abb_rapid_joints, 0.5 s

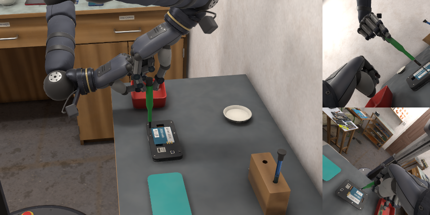R joints 75 15 -104 74 107 -98 -139, 429 -91 1025, -4 0 -100, -95 -31 3, 1, tips 15 37 124, 16 61 125, 7 45 63, -10 43 56, -22 42 51. L joints 13 10 -85 77 -82 -93 103, 419 22 961, 83 26 -49, -51 2 -86, 0, tips 21 -44 81, 17 -48 124, 6 -44 74, -10 -40 66, -23 -38 60. Torso joints 920. Base. Camera 509 -868 1489, -6 83 -56, 100 7 -1
T_ROB_R: MoveAbsJ [74.5,15.2,-103.6,74.1,106.7,-97.7,-138.9], vmax, fine, tool0;
T_ROB_R: g_MoveTo 1.2;
T_ROB_R: Set_thumb [14.9,36.8,124.1];
T_ROB_R: Set_index [15.6,61.3,124.9];
T_ROB_R: Set_middle [6.7,44.7,63.1];
T_ROB_R: Set_ring [-9.8,43.0,56.1];
T_ROB_R: Set_little [-21.8,41.5,50.9];
T_ROB_L: MoveAbsJ [12.8,10.3,-85.1,77.1,-81.7,-93.4,102.6], vmax, fine, tool0;
T_ROB_L: g_MoveTo 0.0;
T_ROB_L: Set_thumb [21.1,-44.0,80.6];
T_ROB_L: Set_index [17.2,-47.9,124.4];
T_ROB_L: Set_middle [6.1,-43.7,74.1];
T_ROB_L: Set_ring [-10.2,-40.4,66.4];
T_ROB_L: Set_little [-22.6,-38.3,60.1];
Set_torso [920.3];
Set_base [0.0,0.0,0.0];

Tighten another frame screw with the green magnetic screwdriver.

T_ROB_R: MoveAbsJ [74.5,15.0,-103.6,73.9,106.7,-97.7,-138.9], vmax, fine, tool0;
T_ROB_R: g_MoveTo 0.0;
T_ROB_R: Set_thumb [18.0,54.8,117.1];
T_ROB_R: Set_index [18.6,43.6,118.4];
T_ROB_R: Set_middle [6.7,44.8,63.1];
T_ROB_R: Set_ring [-10.0,42.4,55.7];
T_ROB_R: Set_little [-21.2,40.8,51.5];
T_ROB_L: Set_thumb [21.1,-43.9,80.6];
T_ROB_L: Set_index [16.8,-47.8,125.0];
T_ROB_L: Set_middle [5.9,-43.9,74.8];
T_ROB_L: Set_ring [-9.9,-40.3,66.1];
T_ROB_L: Set_little [-22.6,-38.4,60.0];
Set_base [0.2,-0.1,0.0];
